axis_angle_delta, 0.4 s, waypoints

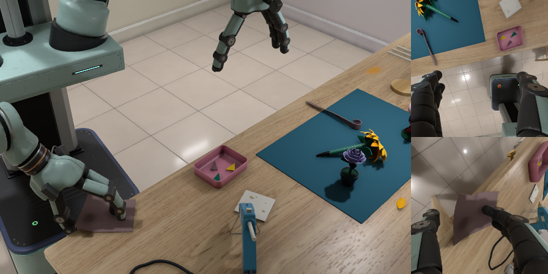R 716 -48 11, 32 49 -81, 44 68 59, 102, tips 0 -98 174, 15 14 178, -15 39 178. L 629 383 229, 0 0 -100, 0 -100 0, 152, tips 0 92 177, 15 -91 178, -15 -91 178. Camera 1375 -238 745, -65 43 -62, 55 84 1

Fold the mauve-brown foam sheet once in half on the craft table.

right position: -0.3 -0.1 -0.1; rotation: -0.59 0.78 -0.23 0.1; gripper: 10.3; thumb: 0.0 -0.1 0.0; index: 0.0 -0.1 -0.1; middle: 0.0 0.0 0.0
left position: 0.0 0.0 0.0
